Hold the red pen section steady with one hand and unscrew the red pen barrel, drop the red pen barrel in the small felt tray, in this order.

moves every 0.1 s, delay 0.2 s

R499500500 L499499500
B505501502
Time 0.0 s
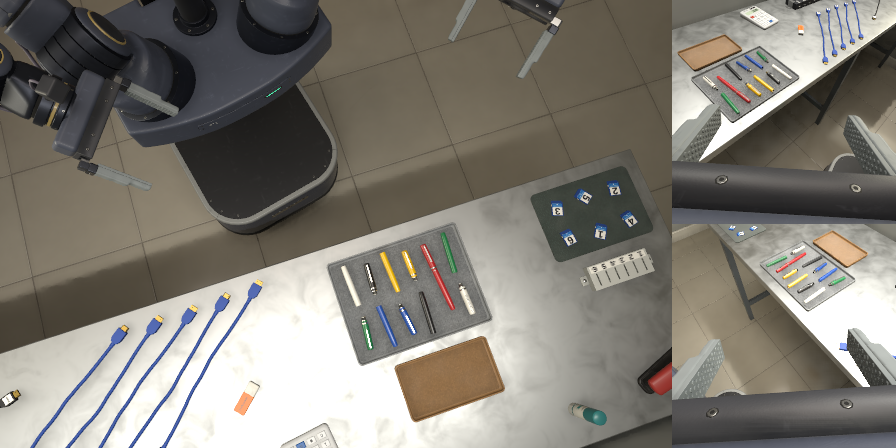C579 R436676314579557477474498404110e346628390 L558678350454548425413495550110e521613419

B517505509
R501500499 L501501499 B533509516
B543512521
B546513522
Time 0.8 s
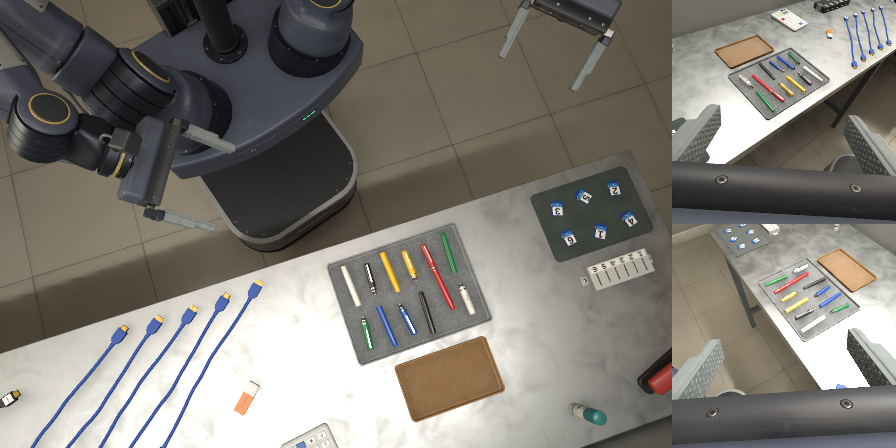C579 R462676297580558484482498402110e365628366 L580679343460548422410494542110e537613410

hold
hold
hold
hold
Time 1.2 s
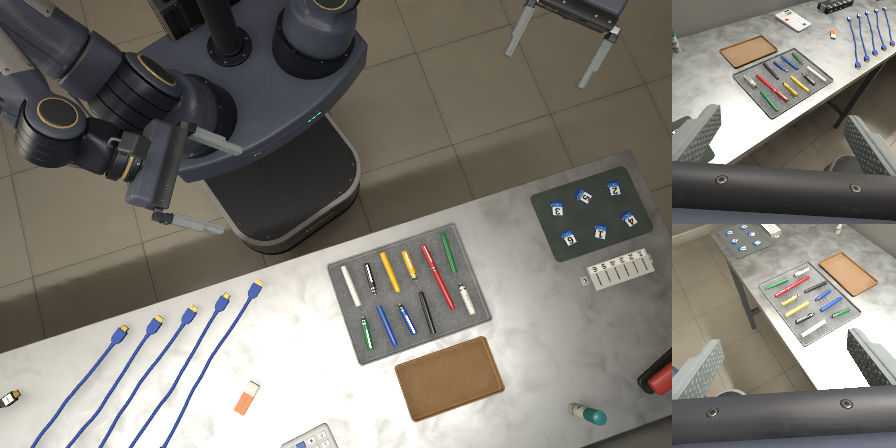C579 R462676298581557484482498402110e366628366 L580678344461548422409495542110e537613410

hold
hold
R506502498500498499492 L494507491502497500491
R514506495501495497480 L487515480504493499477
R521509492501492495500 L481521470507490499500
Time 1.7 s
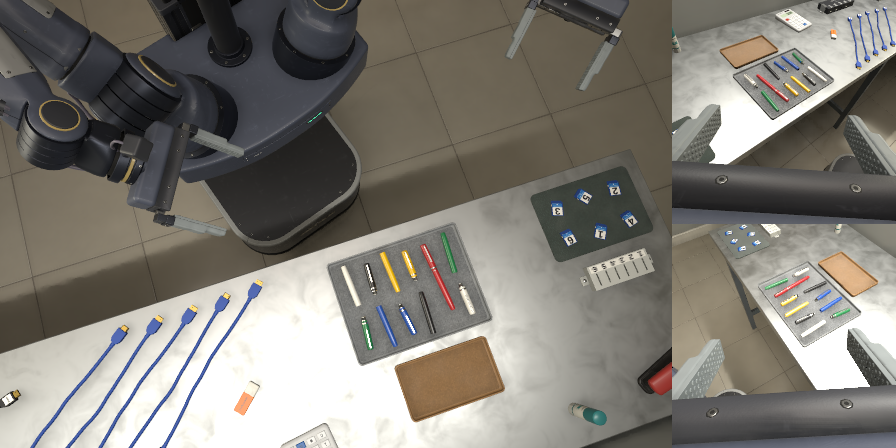C579 R462676297581557484482498402110e366627364 L580679344461548422409495542110e537612410

R525509491501490494467 L478525465508488499463
R527510491501490494500 L477528462509487499500
R528510492501490494471 L476528462509486499478
R527510492501490495500 L476528463509486499500
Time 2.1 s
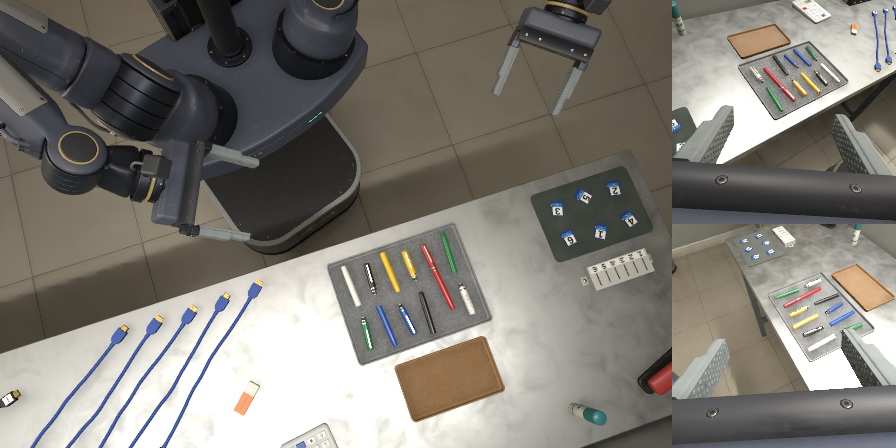C579 R472680294586551496495500400086e369620343 L572688331473556422404492527073e533611410

R527510492501490495487 L477528464509486498485
R527510491501490494500 L477528463509486498500
R526510491500490494488 L477527464508487499485
R526510491500490493500 L476527465508487499500
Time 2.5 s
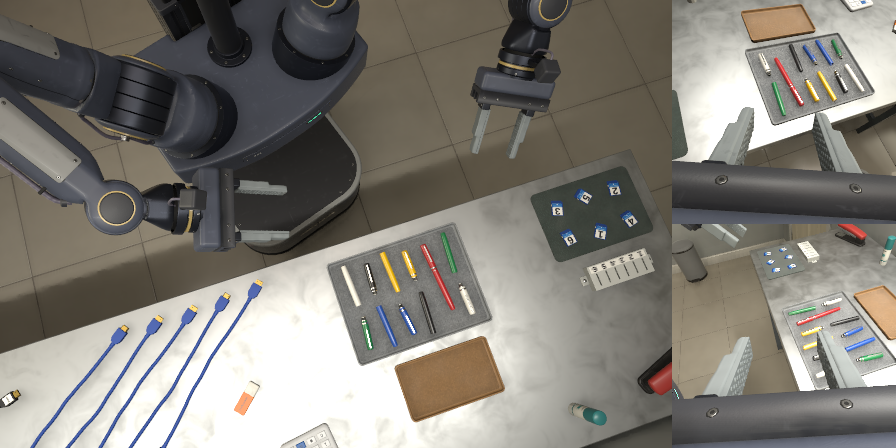C579 R485685290589544512512503401052e389610326 L561702313492568427400492504044e535611406

R526509492501491493488 L477527466508487499497
R523509492501491494500 L478524467508488499500
R520507494501492495500 L480521471507489499500
R520507494501492495500 L482522471507489498500
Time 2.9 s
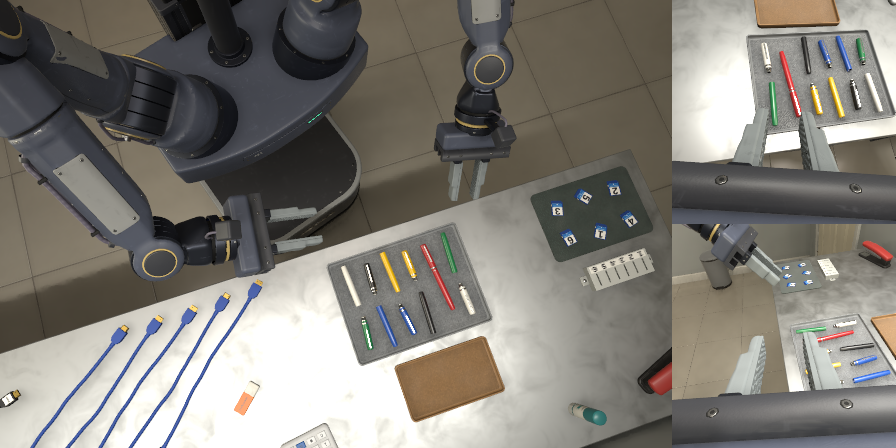C579 R495689286590537523524502403028e418607315 L552713299504575434401493487027e536612388

R523508493501491495500 L487528468507488498500
R523509493501491495500 L494530468507488499500
R520508494501492495500 L502527473506490499500
R514505496501495496500 L505519482505493499500
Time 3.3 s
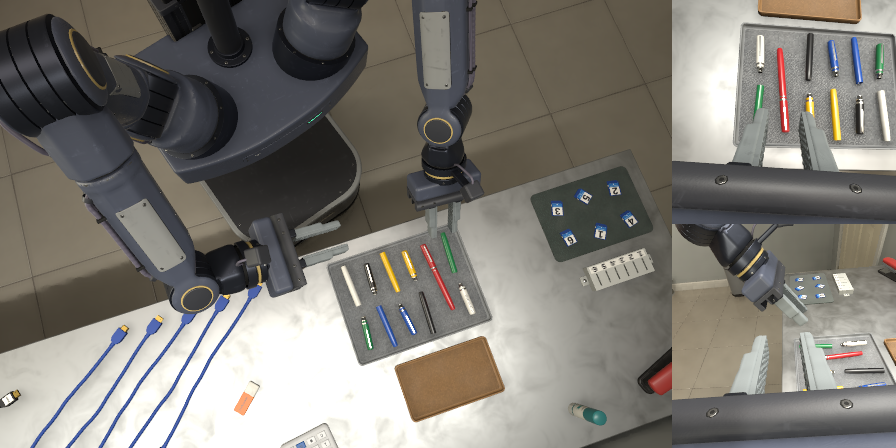C579 R504692283589530535537501407028e435613304 L546724286515582444405497470027e519614360

R507502499500498498500 L504509493
L501502499
R500499502
hold
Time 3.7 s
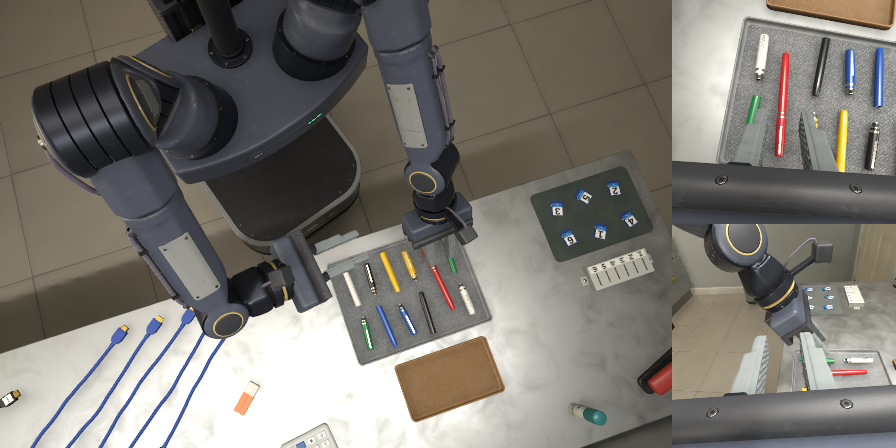C579 R509694281587526541543500410028e440616300 L548731279521585451408500461027e511619350

hold
hold
L499499502
hold
hold
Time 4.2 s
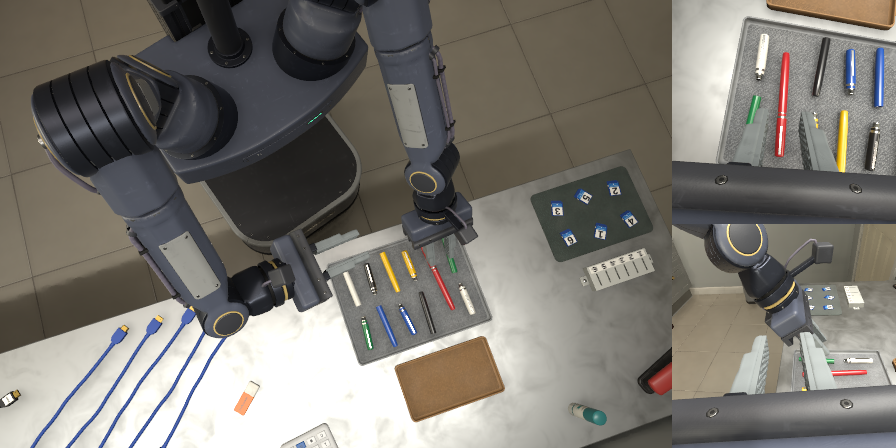C579 R509694281588526541542500409028e440616300 L548731280521585451408500462027e511619350

hold
R500499502520505509500e504500501 L499512502500499500500
R500499502539511519500 L499525502
R500499501548514523500 L499535503
R500499501548515523500e504500502 L499535503
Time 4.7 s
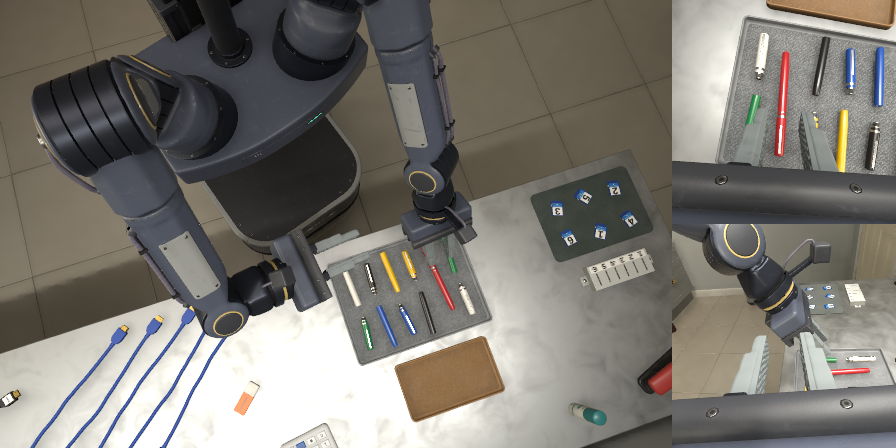C579 R509694281587526541534530411028e441616301 L547736280521585451408500461027e516621348

R499499501547514523500 L499528502e529519490
R500499501547514523500 L499520501e519515492
R499499501548514523500 L499514501e513512494
R499499501548514523500 L499509501
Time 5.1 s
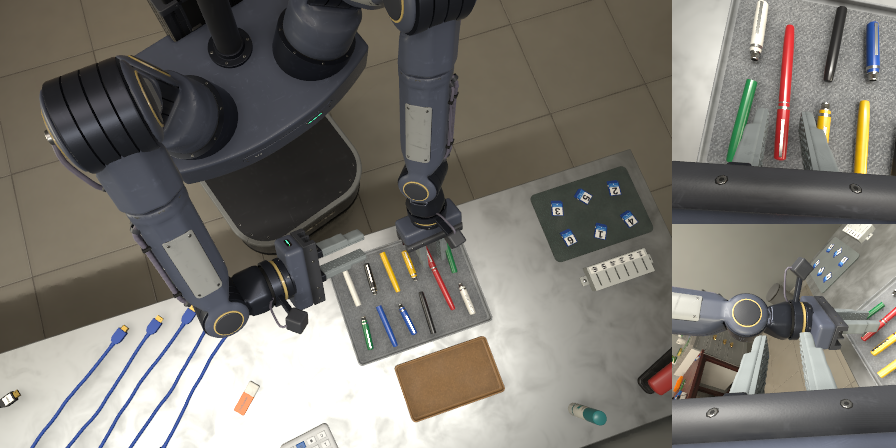C579 R509694281587526541502583444028e442616302 L547748280521585451408500461027e528629344

R500499501547514523500 L499504501
R500499501545514522500e505501501 L500501501
R500499501528509514500
hold
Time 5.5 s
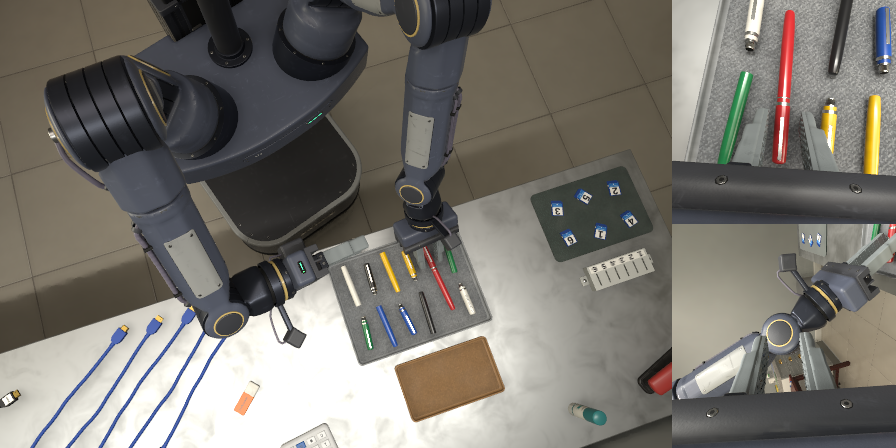C579 R509694281587526541467594512028e443616302 L547751280521585451408500461027e530631343

R499500501502500501500
L499499501500500500473
hold
hold
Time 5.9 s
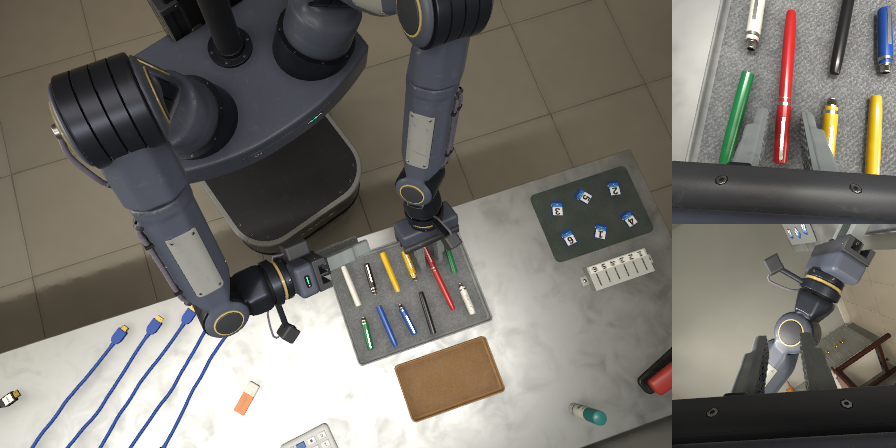C579 R509694281587526541460586530028e444616302 L547751280521585451408500461027e530631343

hold
R500499501
hold
hold
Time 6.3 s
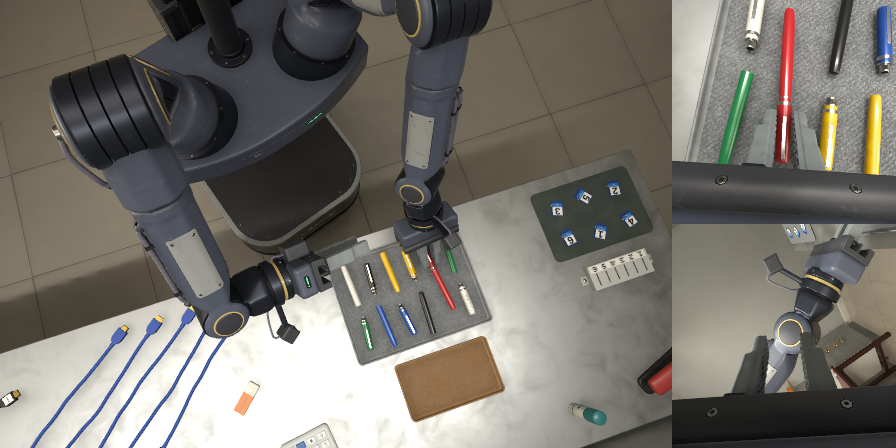C579 R509694281587526541460587530028e444616302 L547751281521585451408500461012e530631343

hold
R500500499 L500496500
R500501497 L500491500
R500503495 L500485500499504500500
R500503494 L498482501498509500500
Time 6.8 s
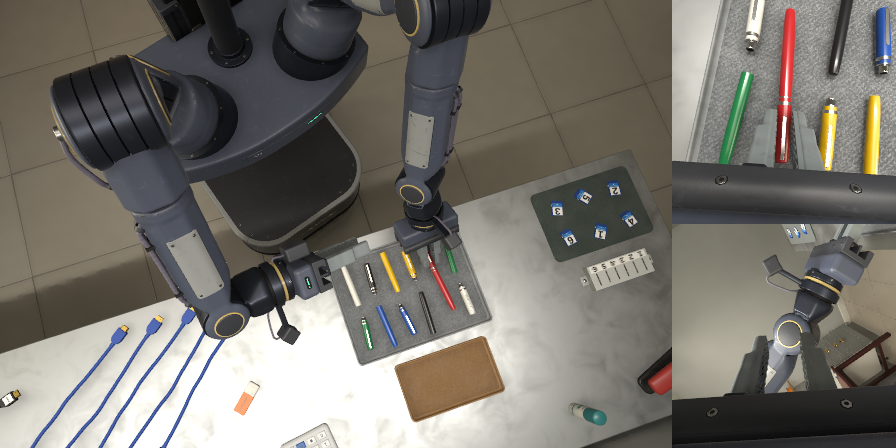C579 R510694280587526541460587530028e444617302 L547750280521585451408500461012e529630343

R501503494 L498482500498513501500
R501503494 L497484499497516502500
R500504493 L497484499496519502500
R500503493 L497484500496519501500
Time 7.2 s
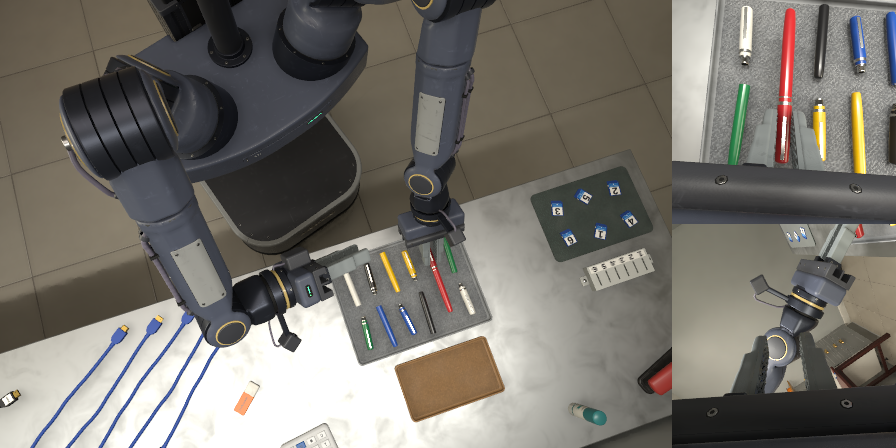C579 R510696277587526541460587530028e446619299 L546743280511583446403498477012e537627352

R500503493 L497484500496519501500
R500503493 L497484500497519502500
R501504493 L498484500497519502500
R501503493 L498484500496518502500
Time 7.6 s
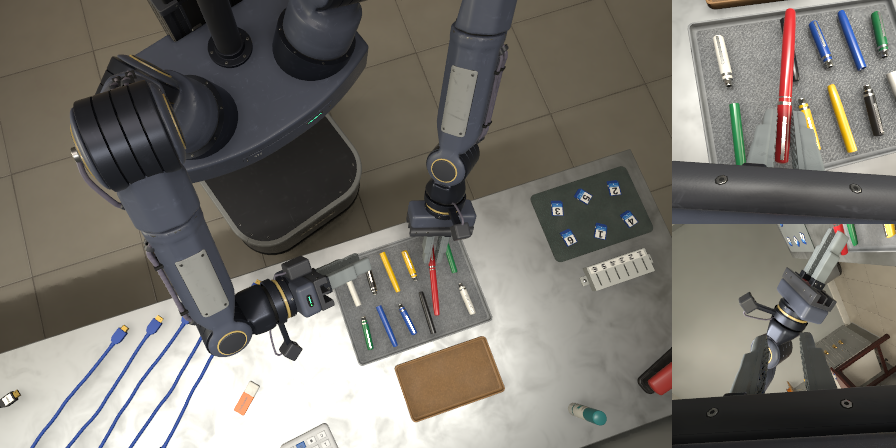C579 R510698274587526542460587530028e447621297 L545736280494581441400496505012e549628363

R500504493 L498485500496518501500
R501504493 L498485501496519501500
R501503494 L497485501497519502500e517511514
R501503494 L498484501497519502500e516512511
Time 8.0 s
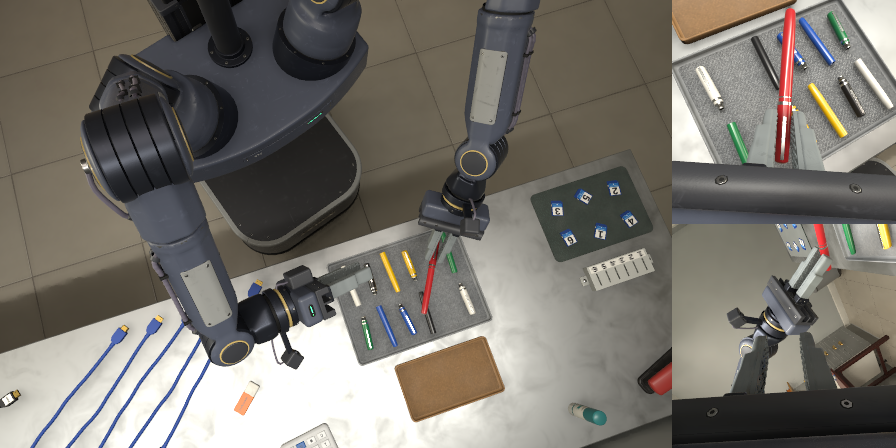C579 R511700271587526542460587530028e449623294 L544730280476577441405495532012e557631371

R502504494 L498485501497518501500
R503504495 L499485501496518501500
R504504496 L499485501496519502500
R506504497 L499485501497518502500
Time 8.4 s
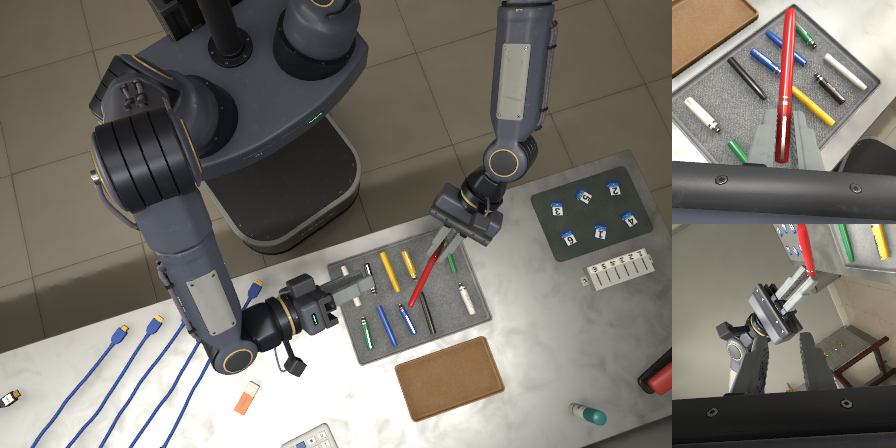C579 R512702268587526542460587530028e450626292 L544724280459574447418496557012e563635375

R507503500 L499485502497518501500
R506502502 L499484502496519501500
R506501504 L499485502496519502500
R507502504 L500486502497518502500
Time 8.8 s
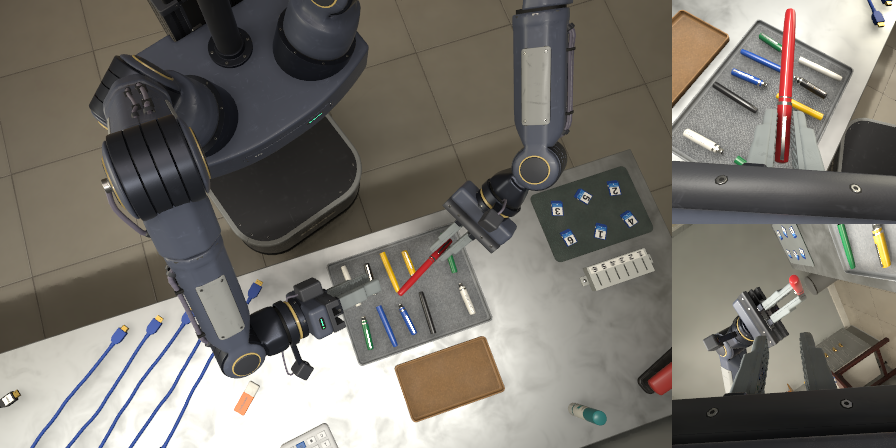C579 R515703267587526541460587530028e452627291 L544717280442570458440498580012e566639374

R506501504e507503502 L500487502498515501500
R504501503 L500489502498512500500
L499494501499507500500
hold
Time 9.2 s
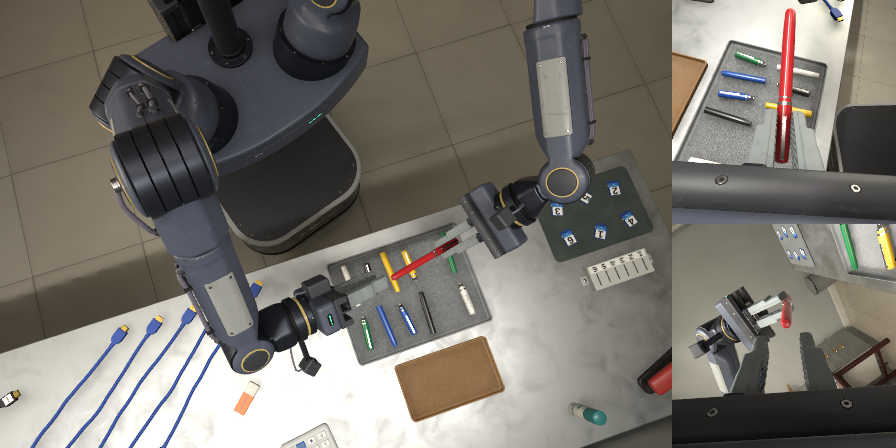C579 R518704269587526541460587530028e454628292 L544712281434568468457500590012e567643371

R499499501
hold
hold
hold
R509503504500500499500
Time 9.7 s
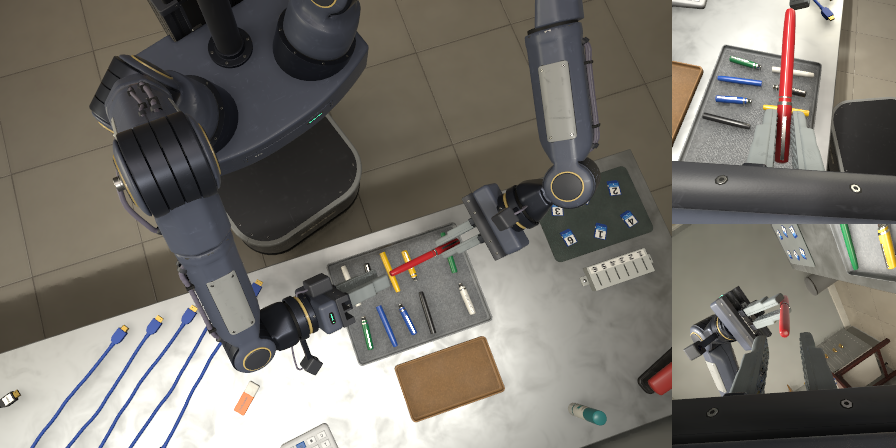C579 R518704269587526541460587530028e454628292 L544712281434568469458500591012e567643370

R518506509500499499500
R523507512
R522507512
R520506511
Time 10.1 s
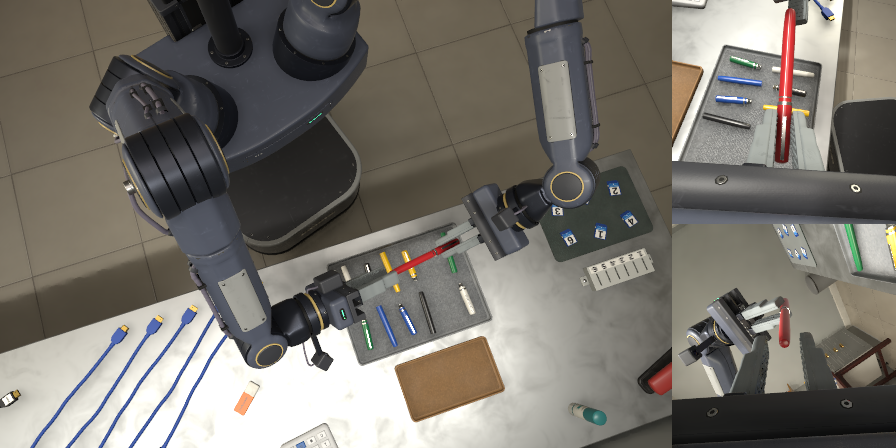C579 R524706271587525542460587529028e457630293 L544712281434568469458500591012e567643370

R515504508e511505504
R508501505
hold
L499499501
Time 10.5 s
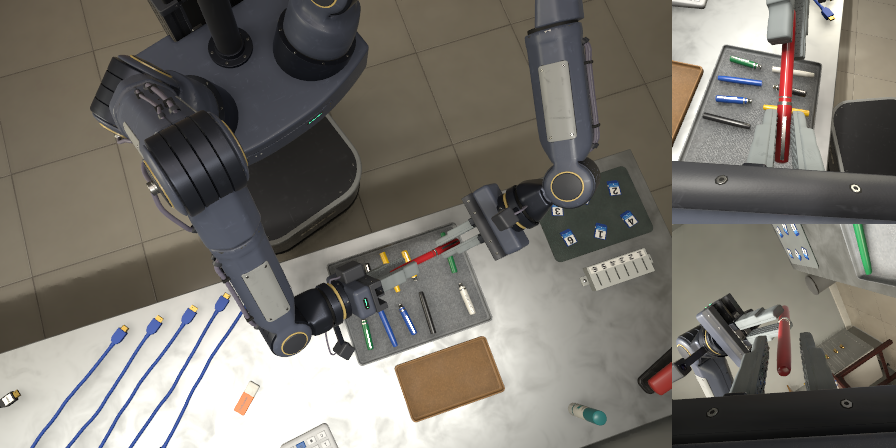C579 R531708275587525542460587529028e461631294 L544712281434568469458500591012e567643370

R499499500500500500473
hold
hold
hold
hold
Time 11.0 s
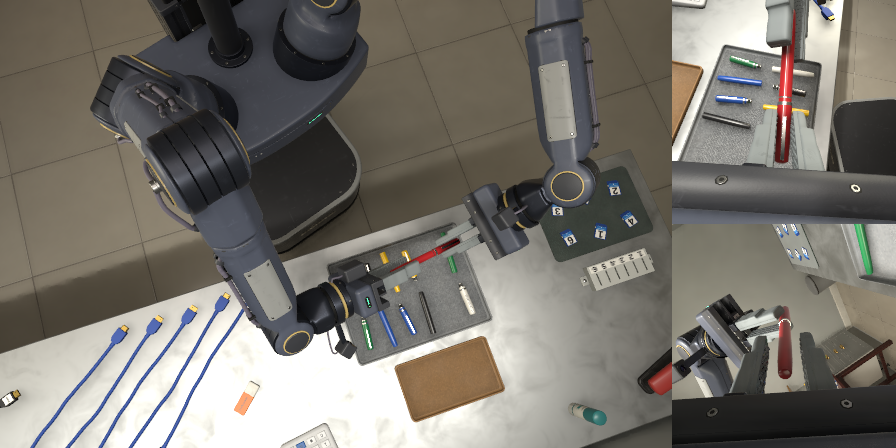C579 R531708275587526542460587530022e461631294 L544712281434568469458500591012e567643371

hold
hold
Re490500491
Re478499483
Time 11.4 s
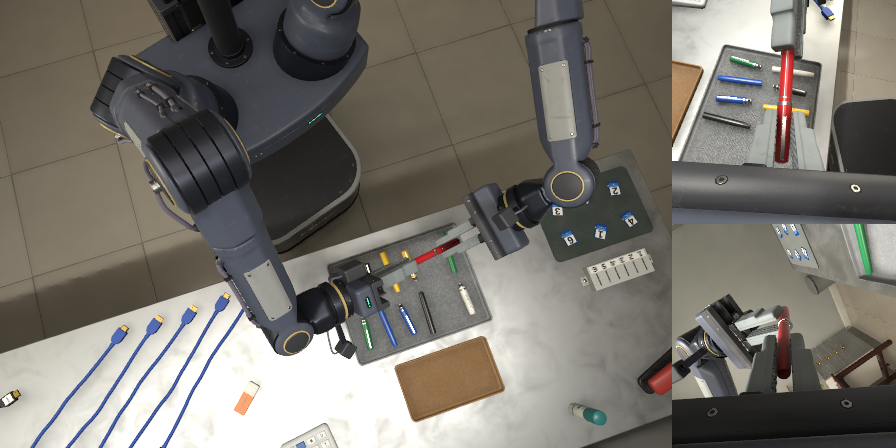C579 R531708275587526542460587529011e461631294 L544712281434568469457500591012e567643371

Re473500479
Re474502480
Re474504480
Re475506481
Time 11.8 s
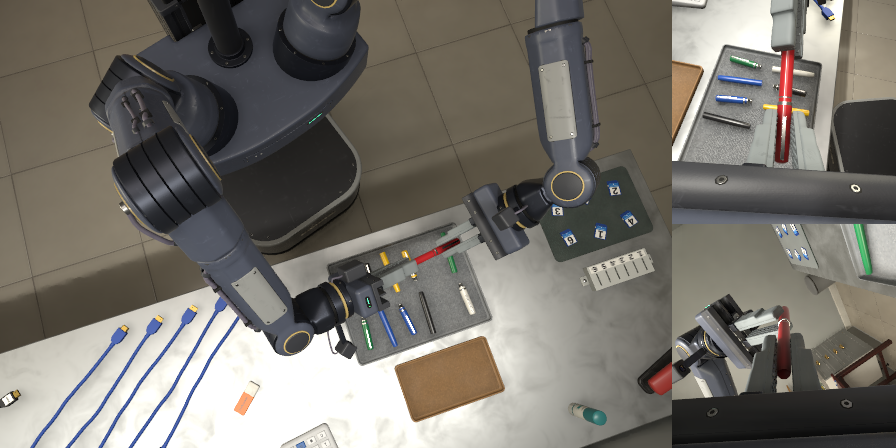C579 R531708275587526542460587529011e451630287 L544712281434568469457500590012e567643371

Re476507482
Re477509482
R499499501e477510483
Re477512483
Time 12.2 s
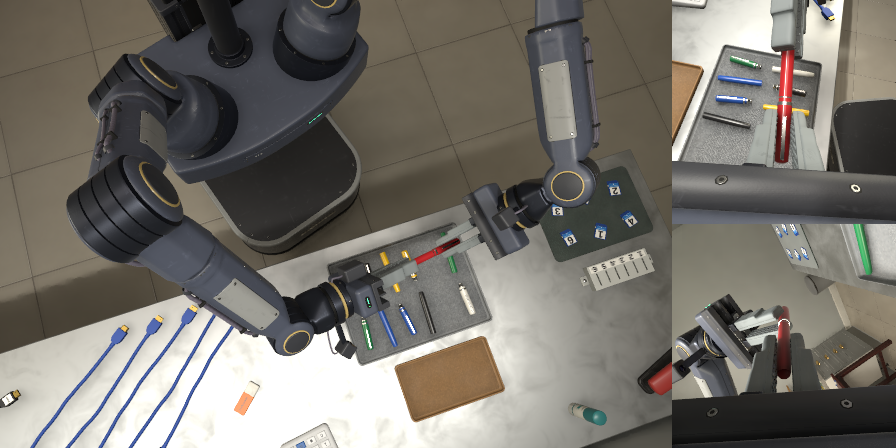C579 R531708275587526542460587529011e440633280 L544712281434568469457500590012e567643371

Re478513484
R499499501495498496500e481513485
R499499501477493487500
R499499500460488479500
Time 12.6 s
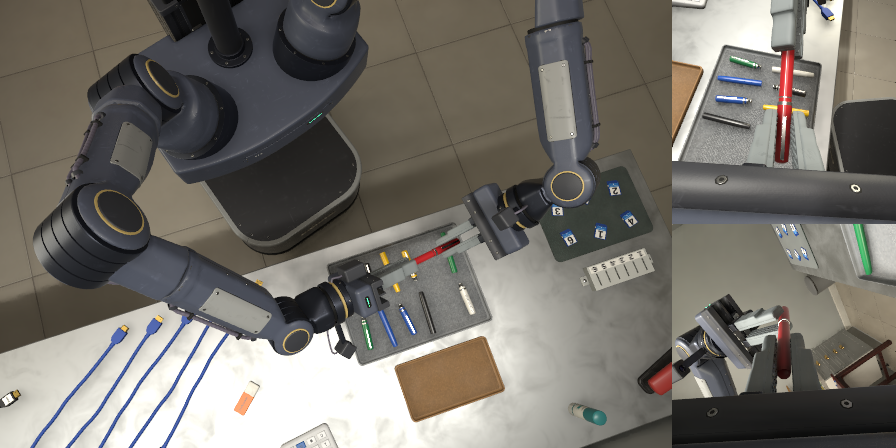C579 R531708275587525542461588527011e430637273 L544712281434568469457500591012e567643371

R499499501452486476500
R499499501450486475500e489509493
R499499501451486475500
R499499500451486475500
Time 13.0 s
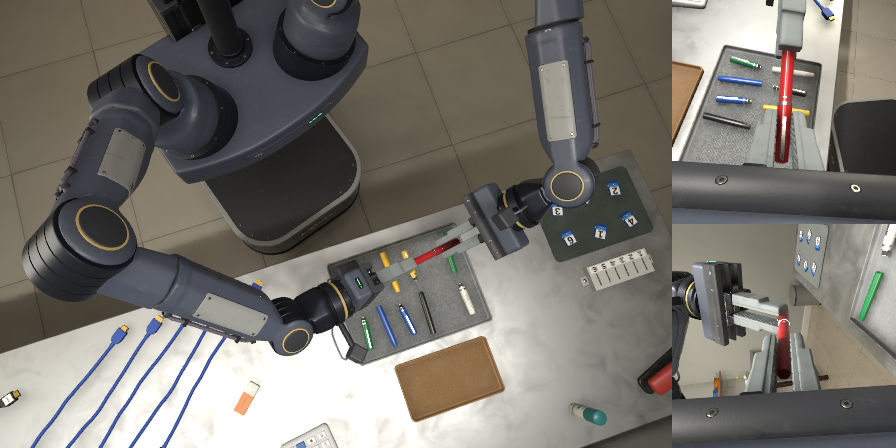C579 R531708275587526542492592461011e426640271 L544712281434568469458500591012e567643371

R499499500451486475500
R499499500451486475500
R499499500451486475500
R499499500451486475500
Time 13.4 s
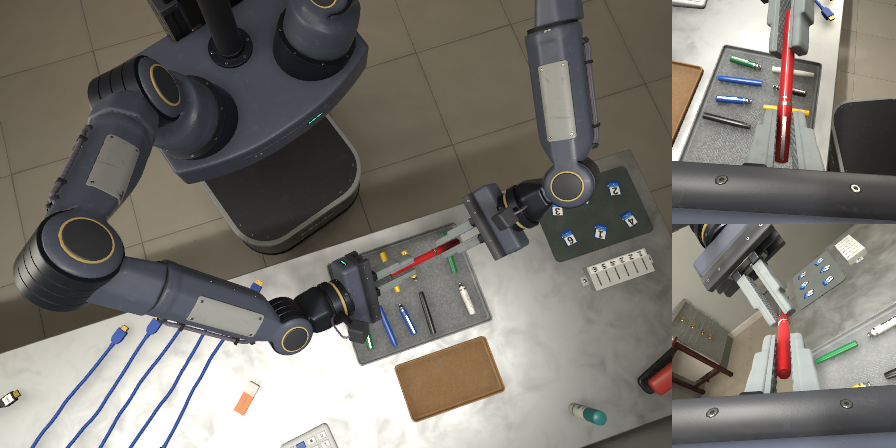C579 R531708275587525542530540414011e422643268 L544712281434568469457500591012e567643371

R499499500451486475500
R499499500451486476500e487517491
R499499500451486475500
R499499500452486475500
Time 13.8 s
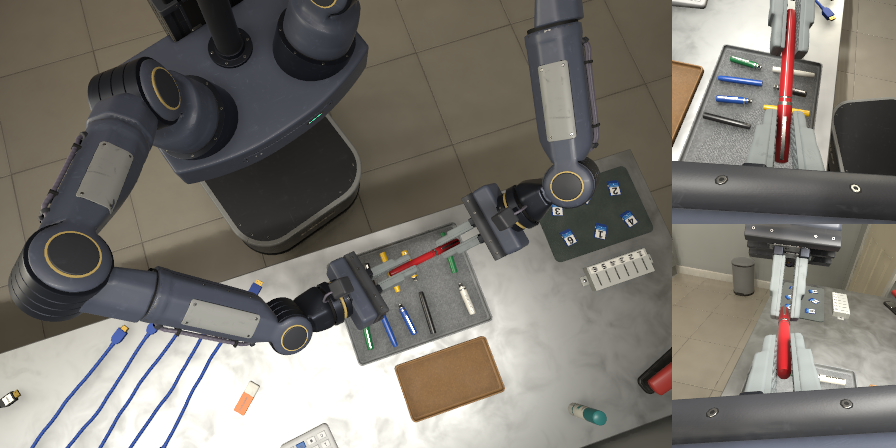C579 R531708275587526542549461422011e417649265 L544712281434568469457500590012e567643371

R499499500451486475500
R499499500451486476500
R499499500452486476500
R499499500451486475500
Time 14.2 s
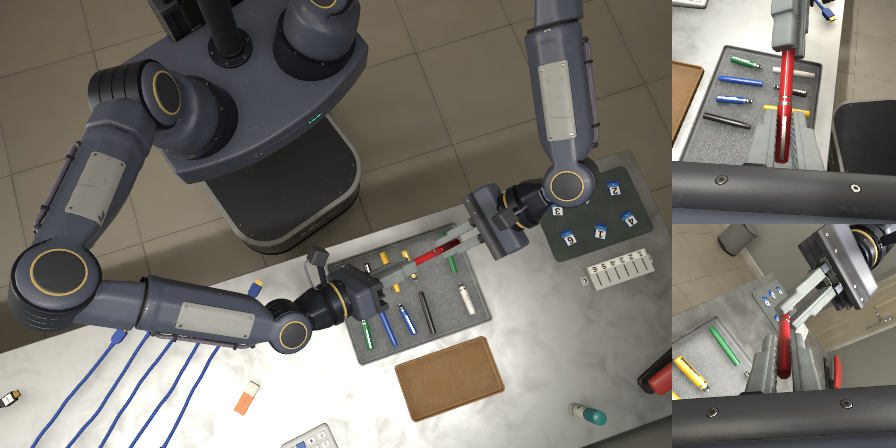C579 R531708275587525542536409481011e411656262 L544712281434568469457500590012e567643371

R499499500452486476500
R499499500452486476500
R499499500452486475500
R499499500451486475500
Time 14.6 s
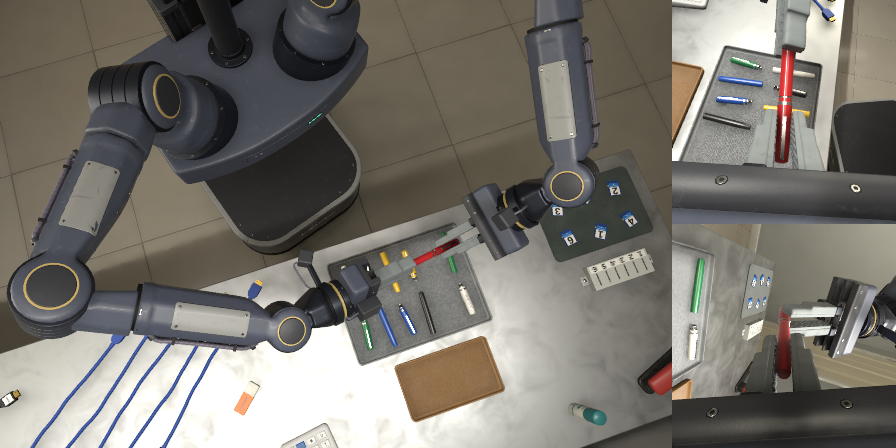C579 R531708275587525542494420560011e407665260 L544712281434568468457500590012e567643371

R499499500452486476500
R499499501451486475500
R499499501451486475500
R499499500451486475500
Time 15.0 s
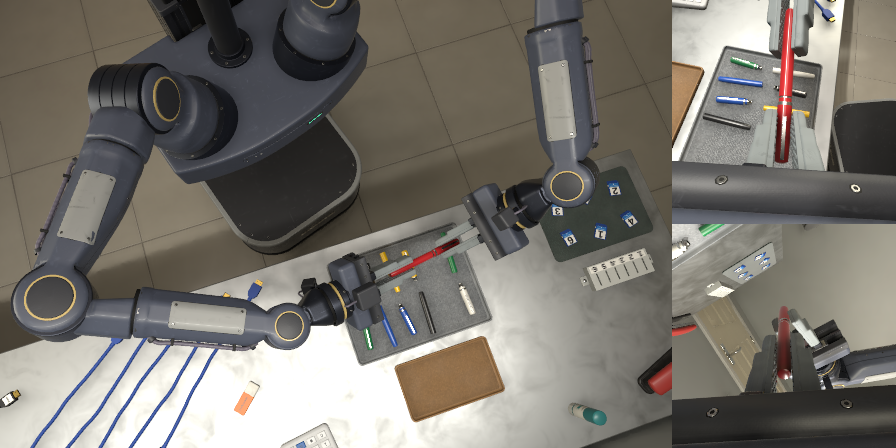C579 R531708275587525543463477590011e404675258 L544712281434568468457500590012e567643371

R499499500451486475500
R499499500451486475500
R499499501451486476500
R498499501451486475500
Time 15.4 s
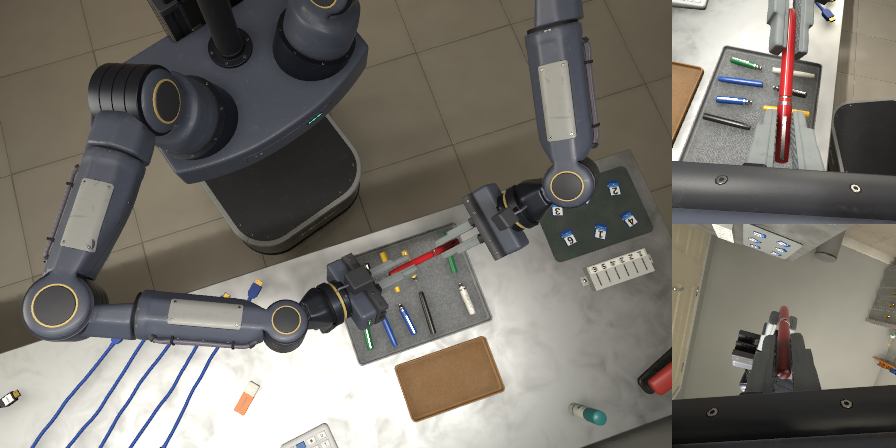C579 R531708275587525543451553569011e402685257 L544712281434568469457500590012e567643371

R498499501452486475500
R499499500458488479500e502529502
R499499500476493488500
R499499500492498496500
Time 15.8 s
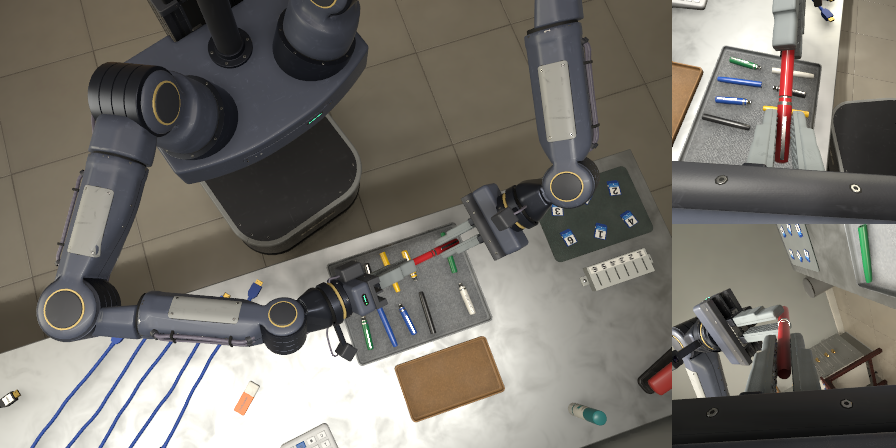C579 R530708275587526542469595506011e401697258 L544712281433568469457500590012e567643371

R499499501499500499500
L500499502500500500500
hold
R499499500501500500514
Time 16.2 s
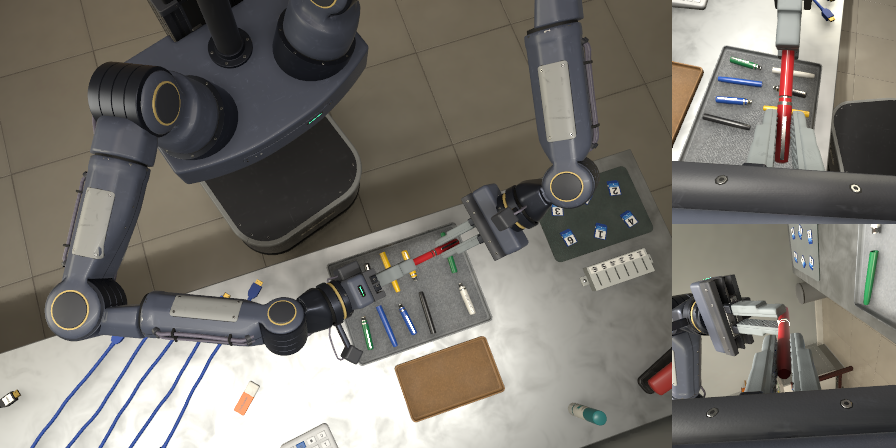C579 R530708275587525542473596498011e401699258 L544712281434568469457500590012e567643371

R499499500501501500510
hold
L500499501
R499499502507501503500
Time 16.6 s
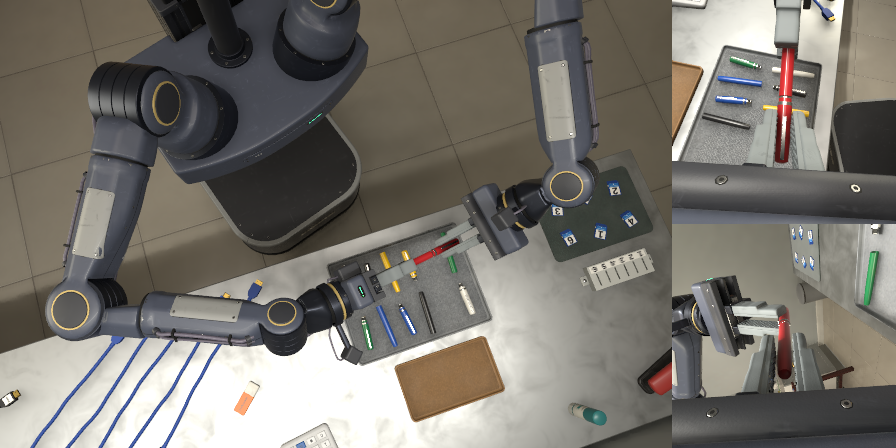C579 R530708274587525542473596498025e401699258 L544712281434568469457500590012e567643371

R500499502524506512500
R500499502541512520500
R500499502548514524500
R499499501548514524500
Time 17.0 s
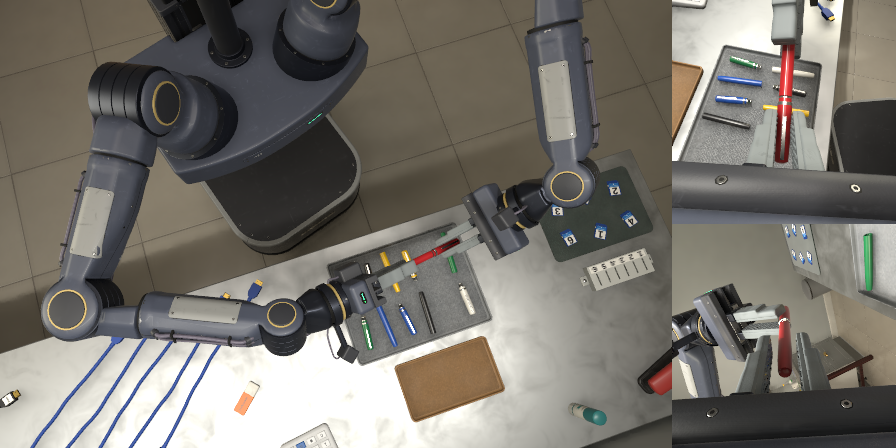C579 R530708274587525542458581540021e401694258 L544712281433568469457500590012e567643371

R500499501549514525500
R500500501549514524500
R500500501549514524500
R499499501548514524500
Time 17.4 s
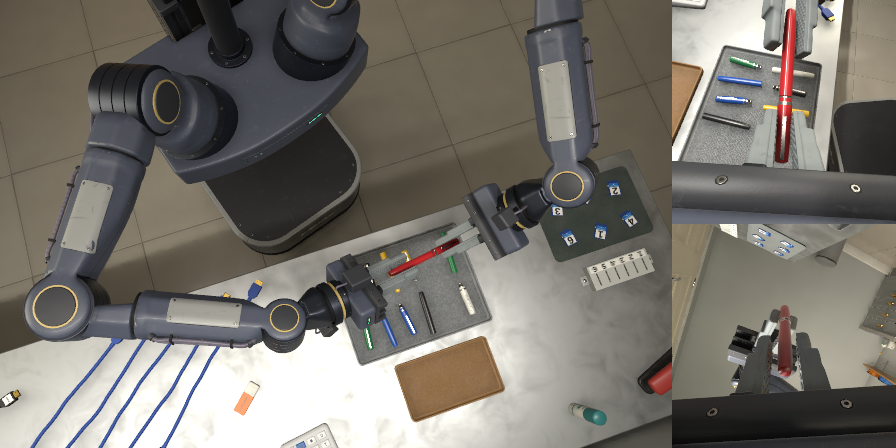C579 R530708274587525542454515587021e402683257 L544712281433568469457500590012e567643371

R499499501548514524500
R499499501549514524500
R500499501549514524500
R500499501549514524500
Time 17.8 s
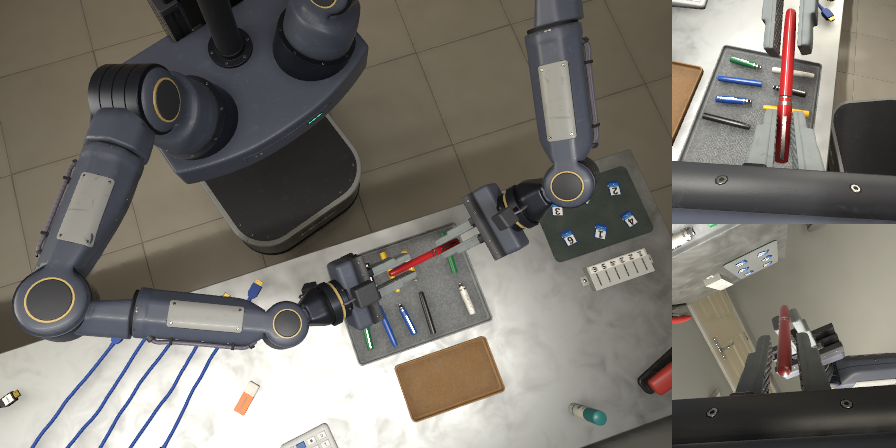C579 R530708274587525542475449582021e404673258 L544712281433568469457500590012e567643371

R500499501548514524500
R499499501548514524500
R500499501548514523500
R500500501549514524500
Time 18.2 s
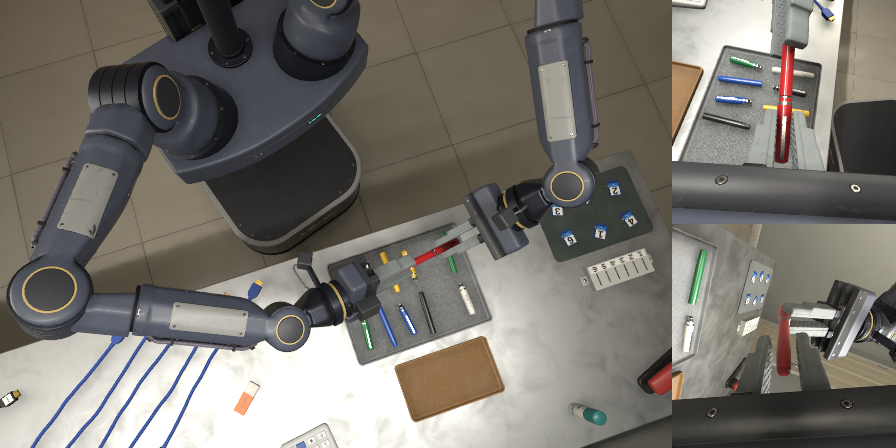C579 R530708275587525542515405527021e407663260 L544712281433568469457500590012e567643371

R500500501548513524500
R499499501548514524500
R499499501548514524500
R499499501549514524500
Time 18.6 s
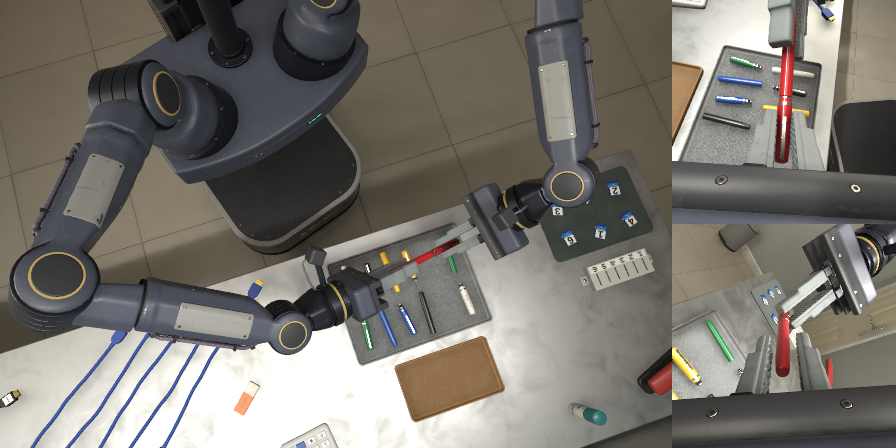C579 R531708274587525542545423455021e413654263 L544712281433568469457500590012e567643371

R500499501548514523500
R500499501549515524500
R500500501549514524500
R500500501549514525500
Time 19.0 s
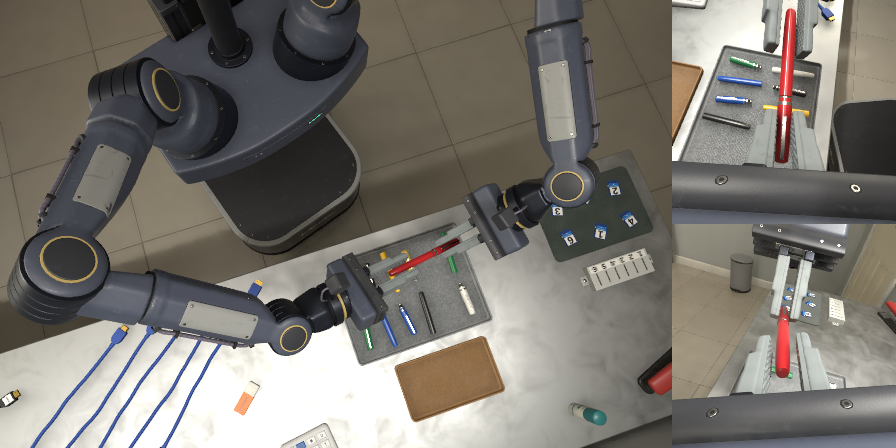C579 R531708275587525542546490411021e418647266 L544712281433568469457500590012e567643371

R499499501549514524500
R499499501548514524500
R499500501548514524500
R500499501549514524500
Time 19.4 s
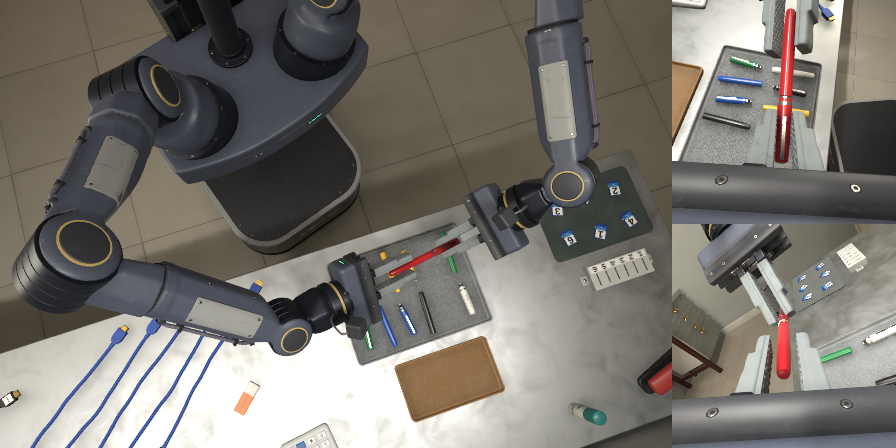C579 R531708275587525542513572431021e423642269 L544712281433568469457500590012e567643371

R500499501549514525500
R500499501548514524500
R500499501548514524500
R499500501543513521500
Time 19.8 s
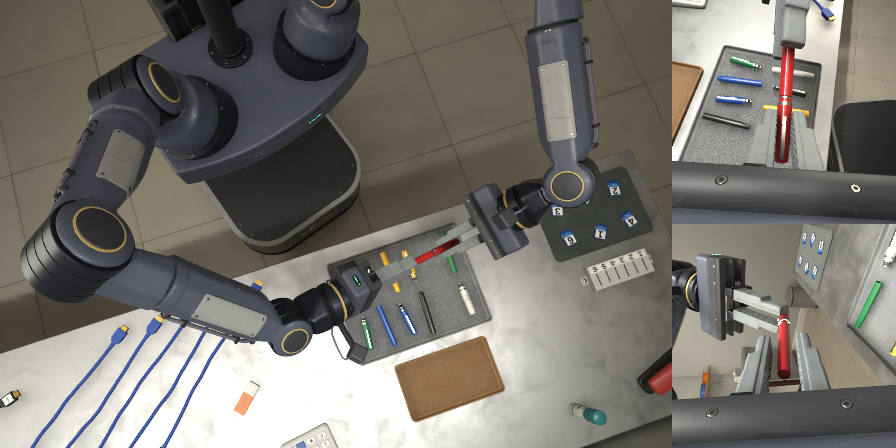C579 R531708275587525542473596498021e427639272 L544712281433568469457500590012e567643371

R499499501524507512500
R499499501509502504500
hold
R499500500500500500479
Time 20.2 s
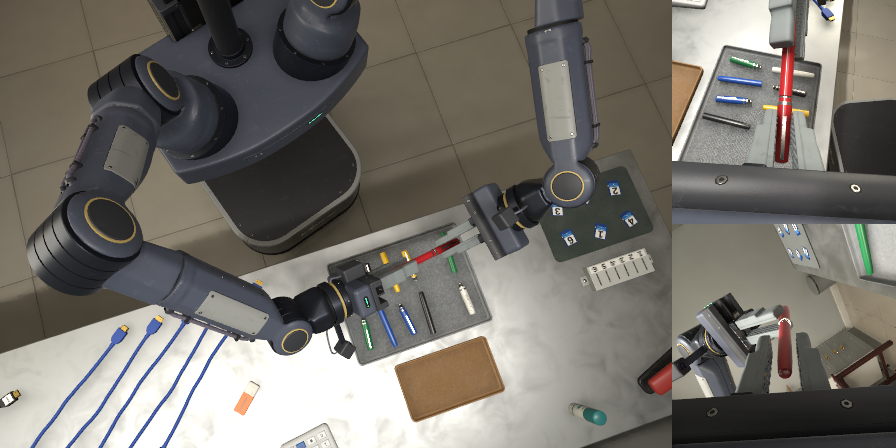C579 R531708275587525543461587530021e429638273 L544712281433568469457500590012e567643371

hold
hold
hold
hold
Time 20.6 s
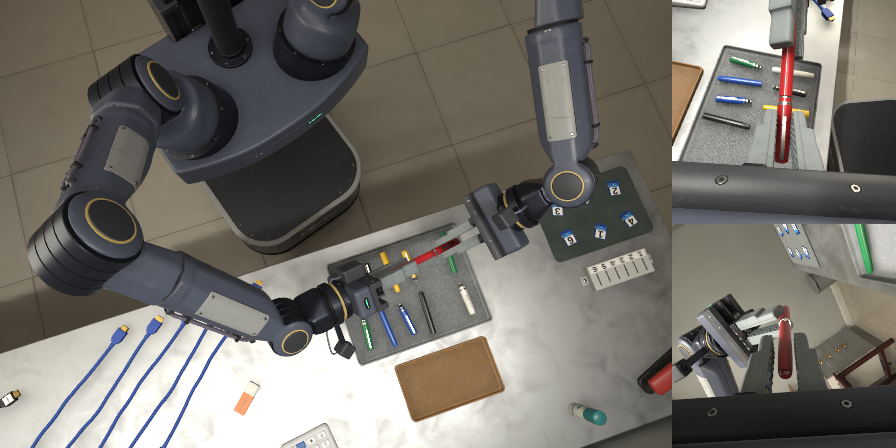C579 R531708275587525543460587530011e430638273 L544712281434568469457500590012e567643371

R500499501
R500499501494499497500
R499499501476493488500
R499499501459489480500e491507493
R499499500451486476500
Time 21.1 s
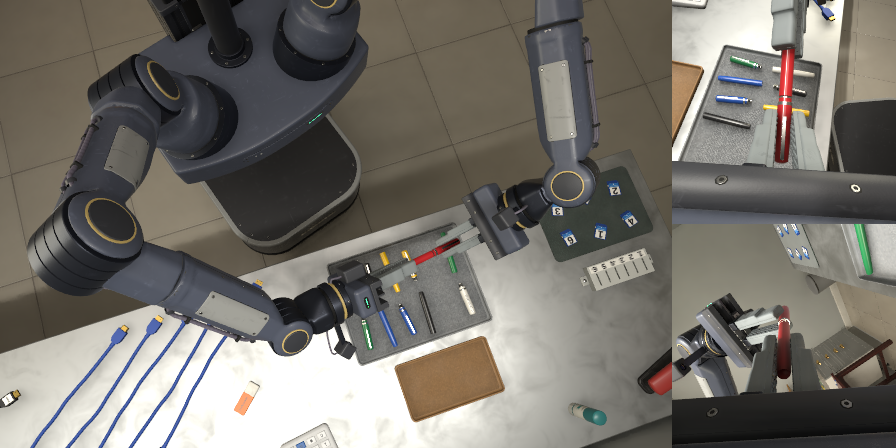C579 R531708275587525542463590523011e429638273 L544712281434568469457500590012e567643371

R499499500452486476500
R499500501451486475500
R499500501452486475500
R499499500452486475500
